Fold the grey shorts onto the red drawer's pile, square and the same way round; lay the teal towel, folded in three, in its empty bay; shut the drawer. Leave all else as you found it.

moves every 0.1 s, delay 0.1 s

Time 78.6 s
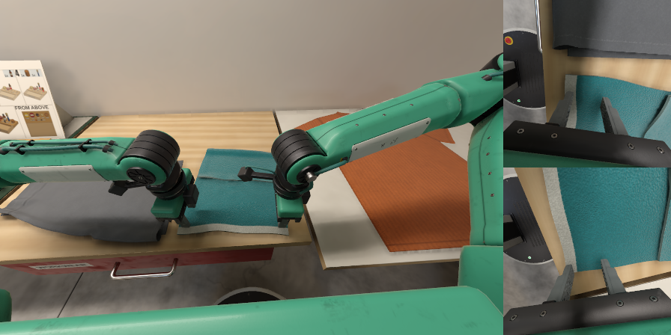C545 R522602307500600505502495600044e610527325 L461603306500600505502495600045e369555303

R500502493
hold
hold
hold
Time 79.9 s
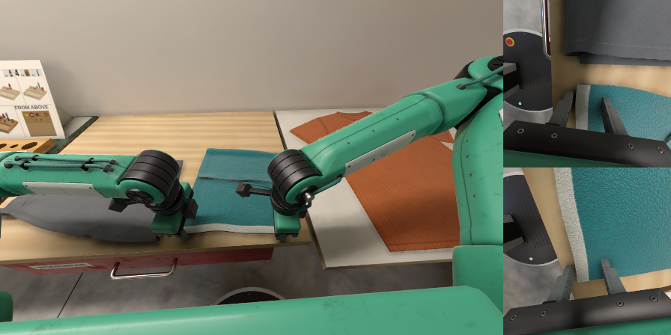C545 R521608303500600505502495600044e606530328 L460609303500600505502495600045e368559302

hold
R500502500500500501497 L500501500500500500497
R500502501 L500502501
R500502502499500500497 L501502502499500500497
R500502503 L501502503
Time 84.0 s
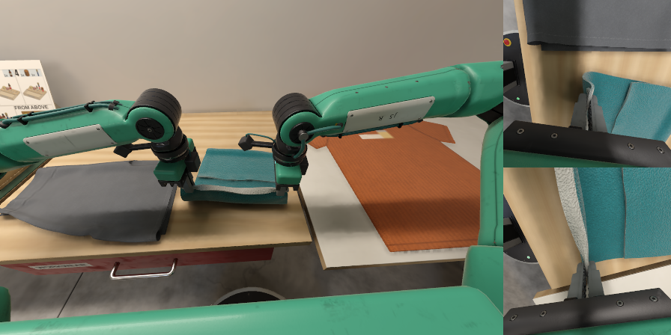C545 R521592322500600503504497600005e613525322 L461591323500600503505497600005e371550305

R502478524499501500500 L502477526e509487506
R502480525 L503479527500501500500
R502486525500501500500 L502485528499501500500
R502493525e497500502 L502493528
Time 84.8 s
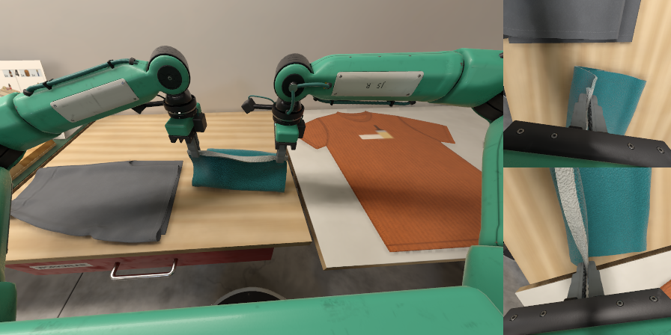C545 R523583343500600501507499600005e613525322 L462582346500600501506499600005e379546310

R502521522e497514507 L502522524
R501520521500501500500e496512507 L502521523500501500500
R501518520 L501520522
R501516520 L501518521
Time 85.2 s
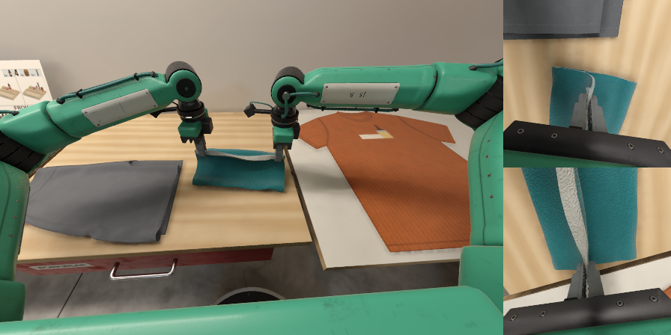C545 R523592353500600501508499600005e611530324 L463591357500600500508500600005e382551313

R501515518 L501517519
R501515516 L501516518
R501514514 L502516516
R501513513 L502515514
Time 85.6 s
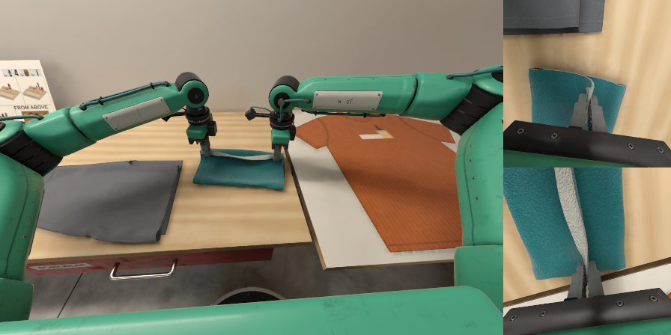C545 R524599361500600501508499600005e609534327 L463599365500600500508500600005e386555316

R501511512499500500500 L501512513
R501509510 L500510511
R500505505 L500506505
R500502501 L500502501
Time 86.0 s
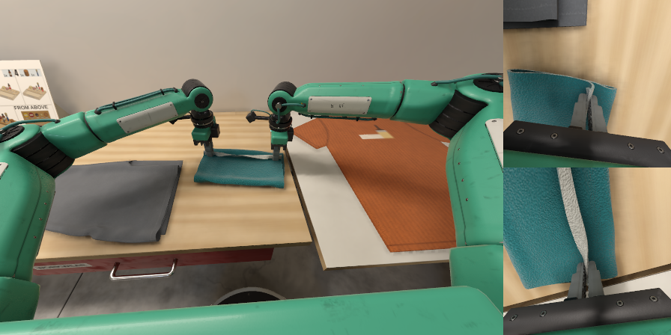C545 R524604367500600500508500600005e608537328 L464605371500600500508500600005e388557317

hold
hold
hold
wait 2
R500499500500500500515 L500499500500500500515
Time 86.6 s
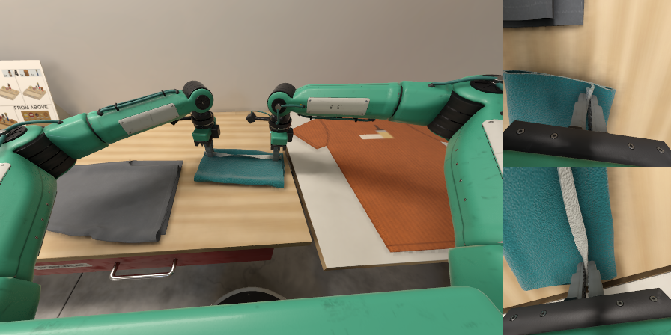C545 R524605367500600500508500600005e607537328 L464606372500600500508500600005e388558318

R500499501500500500531 L500499501500500500531
R500499504 L501499504
R501499506500500501508 L501499506500500500509
R501499509 L501499508
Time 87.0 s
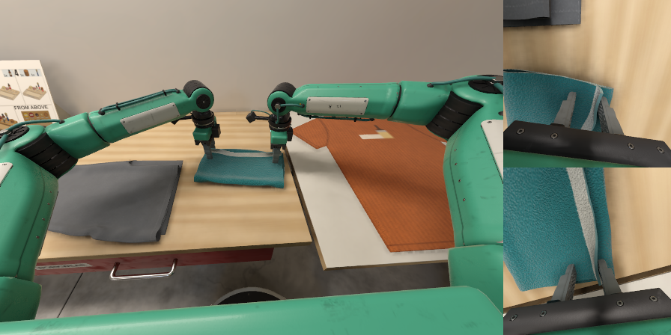C545 R524605368500600500508500600044e607538329 L464606373500600500508500600044e389558318

R501499510 L501499510
R501498511 L501499511
R501498512 L501498512
R501497513 L501497514e511496505
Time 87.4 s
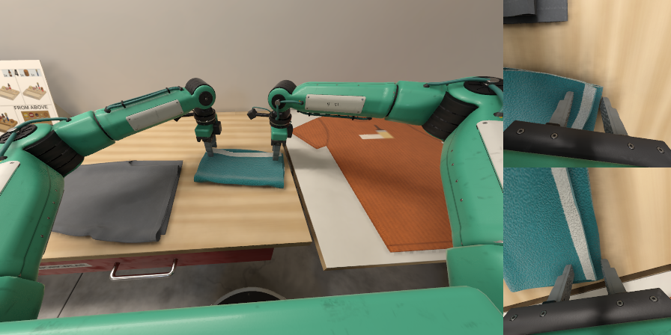C545 R525605373499600499508501600044e606538329 L464606378500600500508500600044e392558319

R501497514e491499504 L502496514
R501496514 L502496514
R501494514 L501494513
R501492511 L501492511
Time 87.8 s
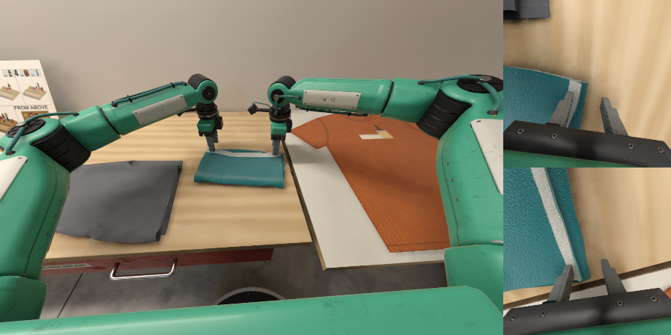C545 R525604379499600499508501600044e604538330 L465604384500600500508500600044e395556321

R501489509 L501489509
R501486506 L500486506
R500485503 L500484503
R500489501 L500489501
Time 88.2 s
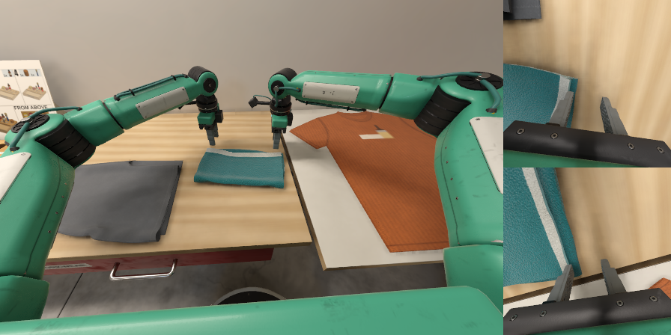C545 R525599383499600500508501600044e602537330 L465600388500600500508500600044e398554323

hold
hold
hold
R500497499 L500497498
R500491499e497492501 L500491498e502492501
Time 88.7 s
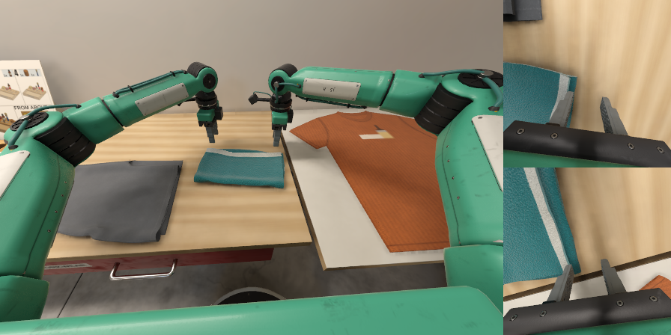C545 R525597383499600500508500600044e602536330 L465598388500600500508500600044e399553323

R500482499e497484501 L500482499e503484501
R500474498e498480501 L500474499e503480501
R500475498e498481501 L500475499e503480502
R500479499e498482502 L500479499e503481501
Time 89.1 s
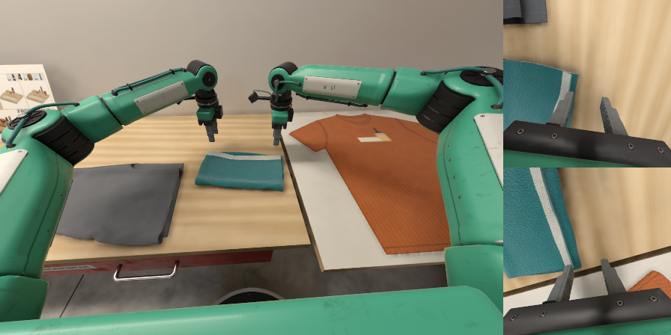C545 R525596383499600500508500600044e602535330 L465596388500600500508500600044e399552323

R500479500e497480502 L500479499e503480501
R500478499e497479501 L500478499e503480501
R500480499e498483501 L500480499e503483501
R500487498e498487502 L500487499e502486501
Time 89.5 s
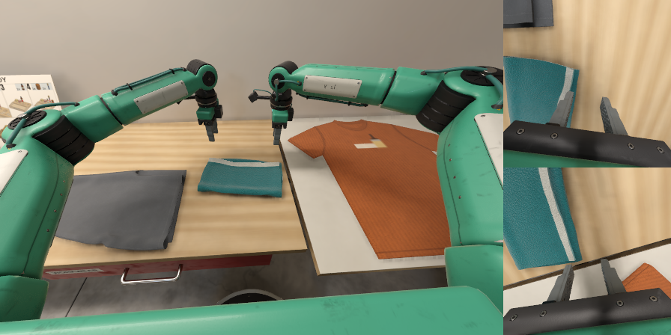C545 R525595383499600500508500600044e602534330 L465596388500600500508500600044e399552323

hold
R500499499
hold
hold
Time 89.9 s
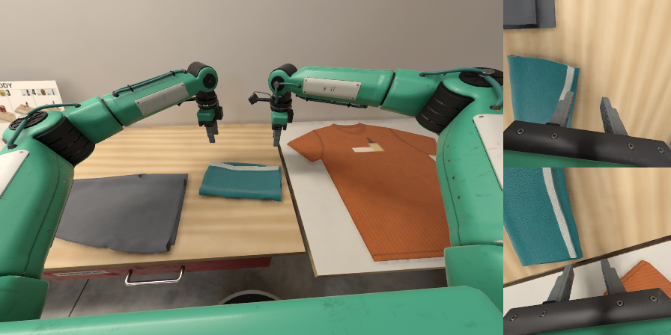C545 R525597383500600500508500600044e602535330 L465598388500600500508500600044e399553323

hold
hold
B498503497
B495508494
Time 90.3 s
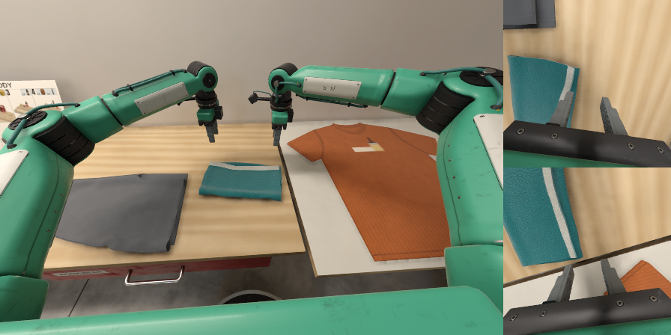C545 R525597383499600500508500600044e602535330 L465597388500600500508500600044e399552323

B491514491
B488518488
B485523484
B483527481
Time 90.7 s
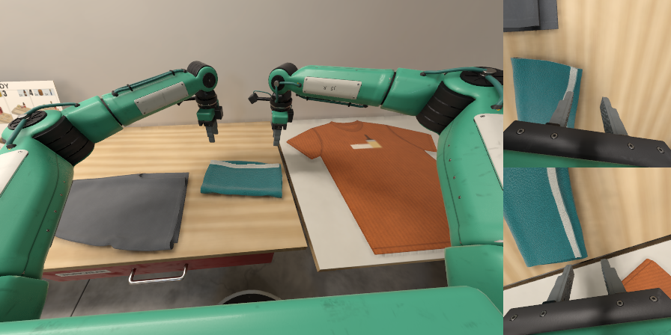C545 R525597383499600500508500600044e602535330 L465597388500600500508500600044e399552323

B480531478
B477535476
B475540473
B473544470
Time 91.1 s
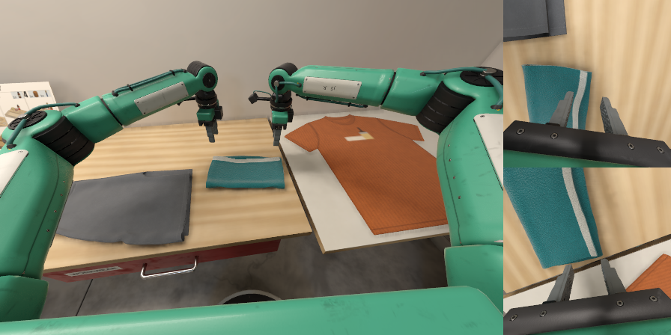C545 R525597383499600500508501600044e602535330 L465598388500600500508500600044e399552322

B471548467
B468551465
B466554463
B465556462
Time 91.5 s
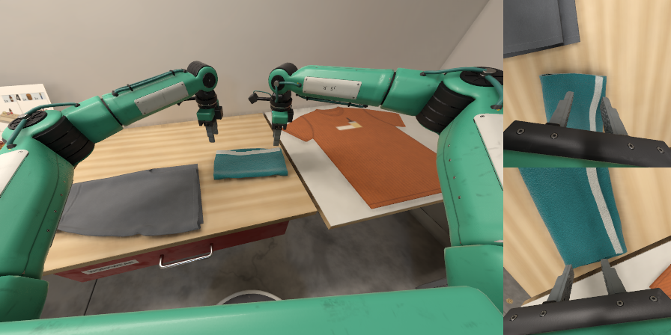C545 R525597383499600500508500600044e602535330 L465597388500600500508500600044e399552323

B464559460
B463561458
B462563457
B461564457
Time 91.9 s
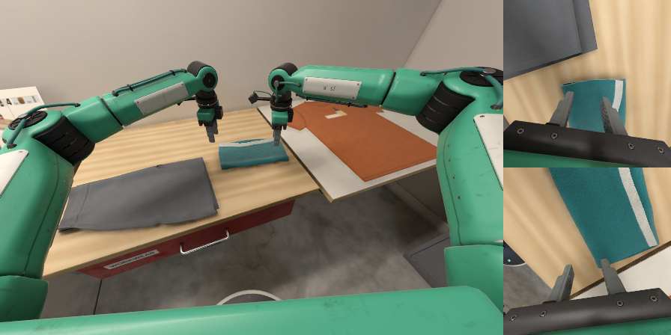C545 R525597383499600500508500600044e602535330 L465597388500600500508500600044e399552323

B461565456
B460565455
B460565455
B460565455
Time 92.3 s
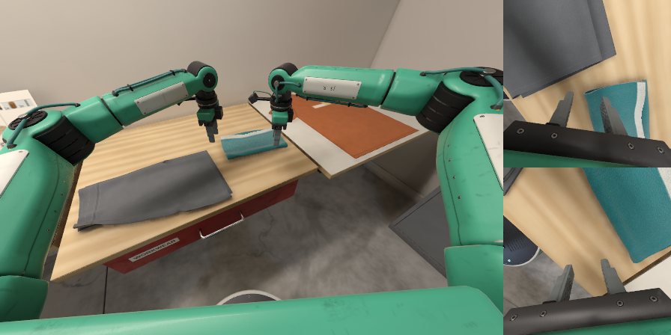C545 R525597383499600500508500600044e602535330 L465597388500600500508500600044e399552323

B461565456
B461564457
B462562458
B463560458
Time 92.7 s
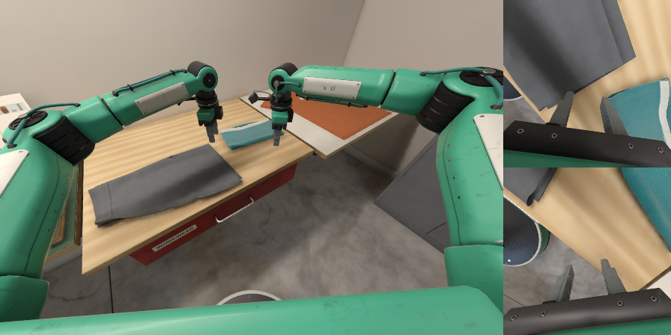C545 R525597383499600500508500600044e602535330 L465597388500600500508500600044e399552323

B465558460
B466556462
B467553464
B469550465
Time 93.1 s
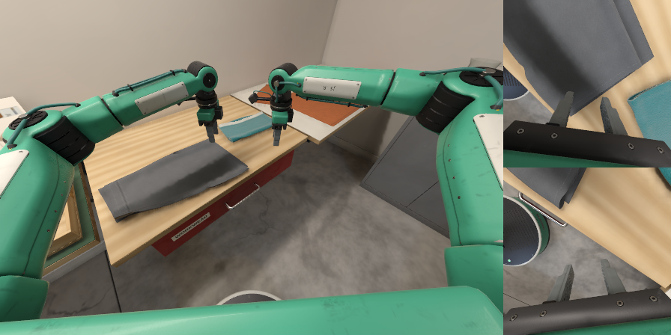C545 R525597384499600500508500600044e602535330 L465597388500600500508500600044e399552323

B471547468
B473543470
B475539473
B478535476
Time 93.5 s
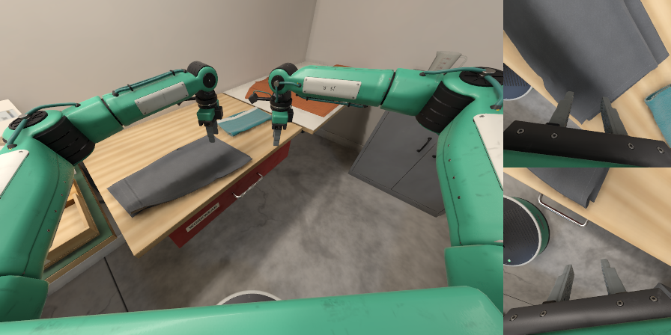C545 R526597383499600500508500600044e602535330 L465597388500600500508500600044e399552323

B481531479
B483526482
B486521485
B489517488
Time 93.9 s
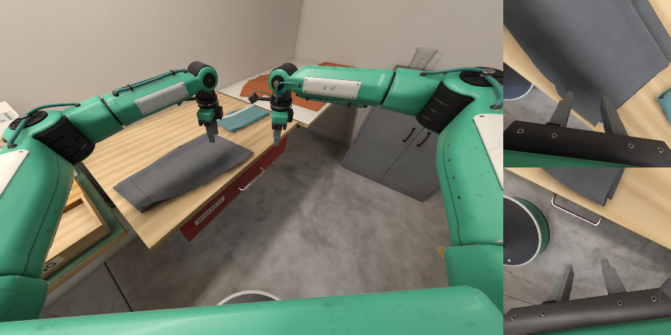C545 R526597384500600500508500600044e602535330 L465597388500600500508500600044e399552323

B492512491
B495507495
hold
hold
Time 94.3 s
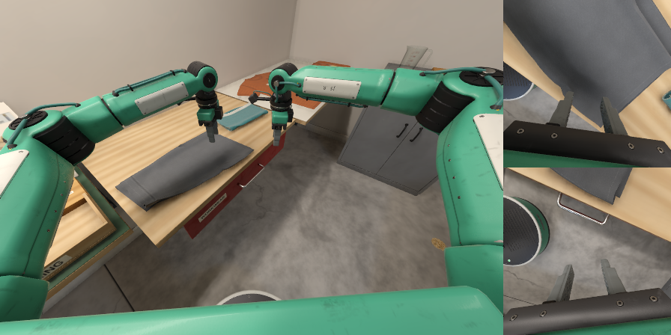C545 R526596384500600500508500600044e602535330 L465597388500600500508500600044e400552323

R505508496505496502500 L496501501500501500500
R508515492510492504500 L491502501500503500503
R509519490512490506500 L488502501500504500500
R507518491513490506500 L487502502500505500500
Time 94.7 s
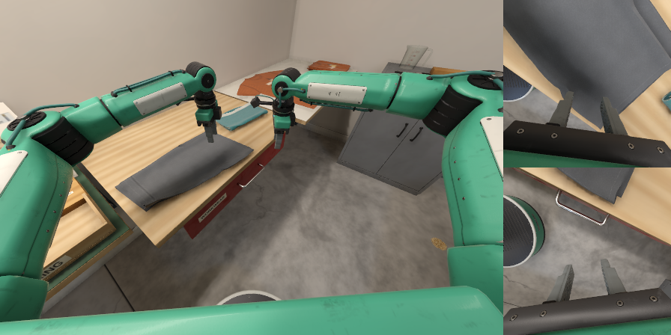C545 R527600382497600506502494600044e607536328 L463598389500600500510500600047e398553322

R506519493513490506500 L484504504500505500500
R505519493512489506500 L483505504500506500500
R503519494512489505500 L482505504500506500500
R502519494512490505500 L481505505500506500504
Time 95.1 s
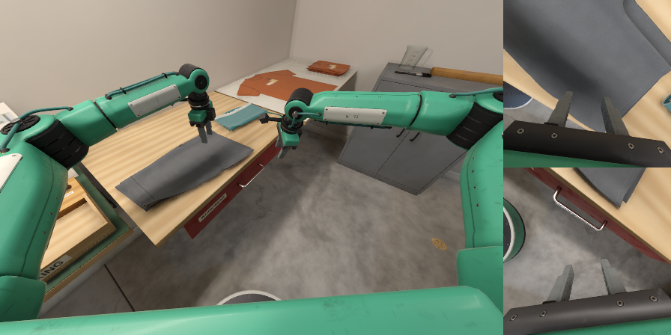C545 R530608379486596523489475596044e619542323 L457600390500600500517500598047e395554321

R501518495512490506500 L480505505500507500500
R500518496512490506500 L480506505500507500500
R498518497512490506500 L480506505501507500500
R497518497512490506500e511516492 L478506505501507500503
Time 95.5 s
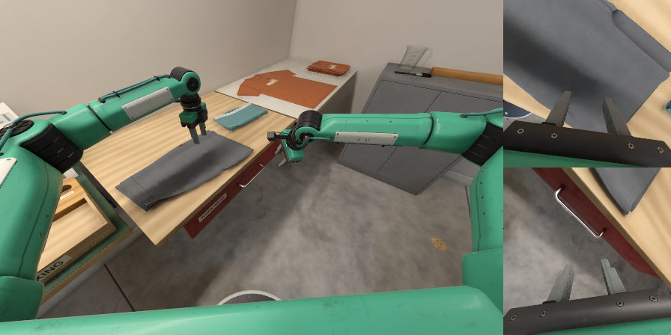C545 R530616378474589537478457588044e627549318 L449603393500600500527500596051e392556320

R496518498512490506500 L478505505500507500500
R494518499513490505500 L479505505500507500500
R493518499513490505500 L479506505500507500500e496501498
R492518500512490506500 L479506505500507500503
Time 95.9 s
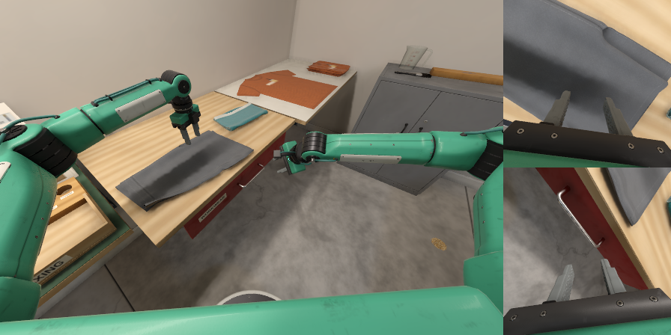C545 R529625377461579547470441575044e632556315 L440605395500600500537500593054e388557318

R491517501512490506500 L480505505500507500500
R490518501512490506500 L481505505500507500500
R489518501513490506500 L482505505500506501500
R488518502513490506500 L483504504500506501503
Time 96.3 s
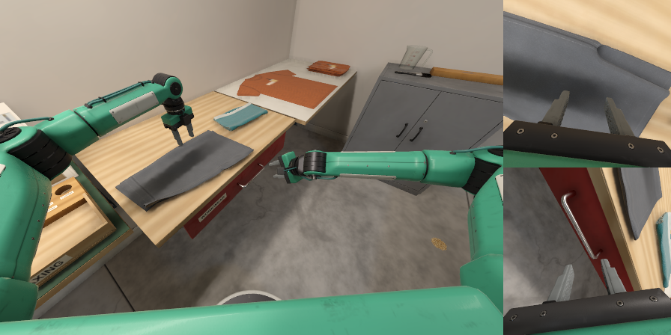C545 R525632378447566553465426558044e634567312 L432608398500600500546500589057e386558316

R486517503512490506500 L485503503501505500500
R484517504512490506500e495541493 L485503503501505500500
R484518504513490506500e493545491 L487503503500504500500
R486517504512491505500e491542491 L490503502500504500500
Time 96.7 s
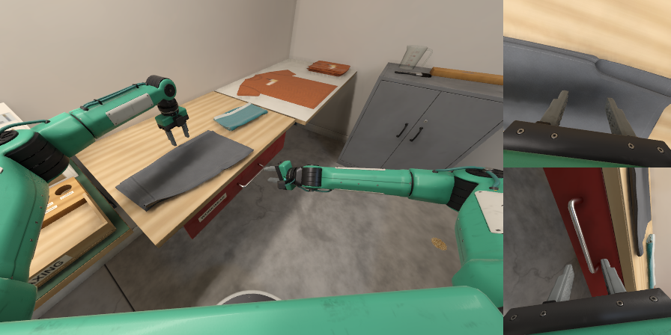C545 R519640379434552555465415538044e633581309 L425610400500600500553500585060e385559315

R491510503507494503500 L494501501
R496503500503498501500
hold
hold
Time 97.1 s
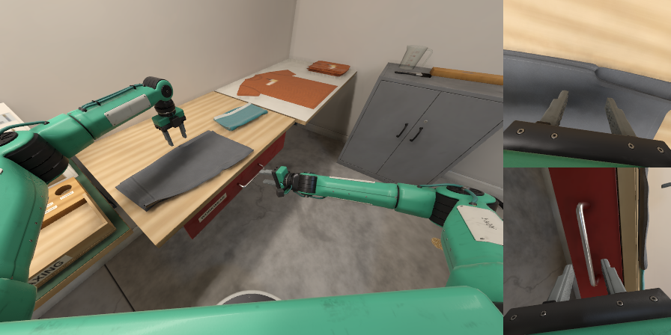C545 R515645381427542554466409525044e631593307 L422611401500600500556500583060e384559315

R493502505
R485507510e484513509
R481509512e480518509
R482509511e480517508
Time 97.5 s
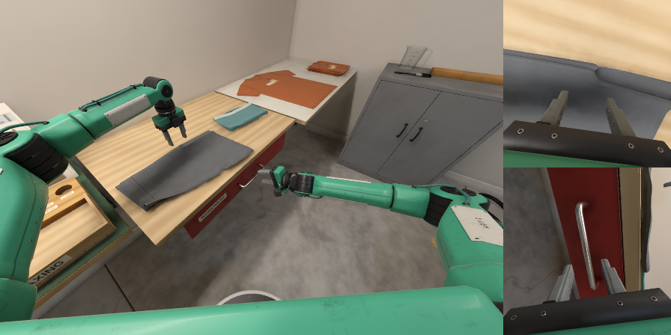C545 R512647383427542554466409525044e628595308 L422611401500600500556500583060e384559315

R482508511e480514509
R482507510e481513508
R489505505
R496501501
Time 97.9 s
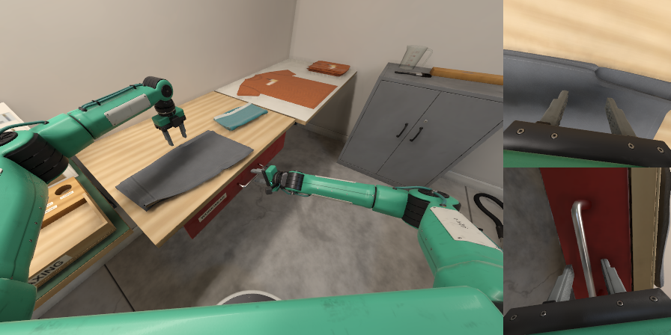C545 R504651388427543554466409525044e621602311 L422611401500600500556500583060e384559315

hold
hold
R500499499500500500460
R500499499500500500460
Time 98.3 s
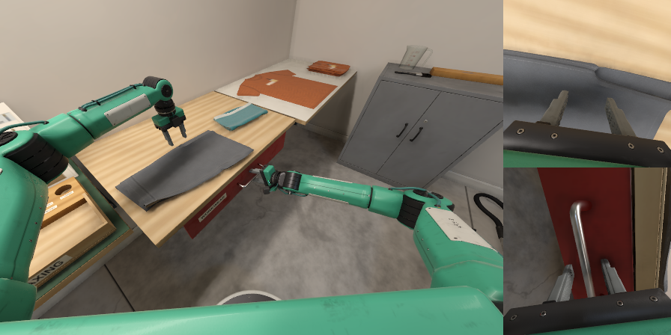C545 R503651388427542554466409525044e619603311 L422611401500600500556500583060e384559315

R500499499500500500460
hold
R501500499
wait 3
R503500498
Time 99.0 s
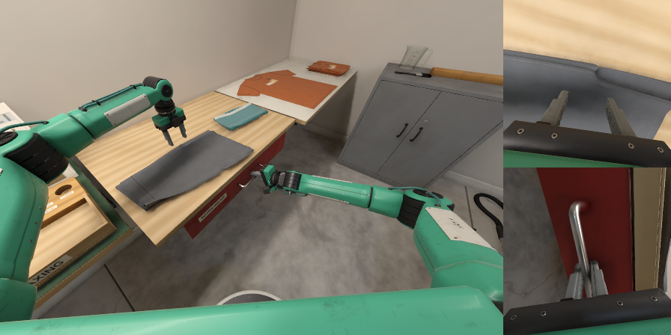C545 R503651388427542554466409525012e620602312 L422611401500600500556500583060e384559315

R506500495
R511500492e508504491
R516500488e512507486 L501498498
R521500484e516507481
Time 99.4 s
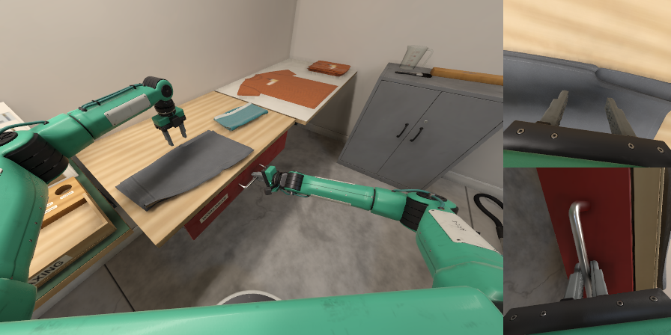C545 R506651386427542554466409525012e621603310 L422611401500600500556500583060e385559315

R525500481e520505477
R528500479e523501476
R530500478
R533500476e526495474
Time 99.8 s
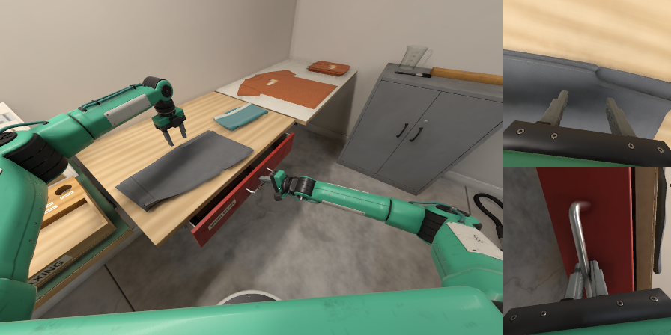C545 R515651379427543554466409525012e629606301 L422611401500600500556500583060e384559315

R535500474e527492471
R537500473
R536500474
R536500474500500500500
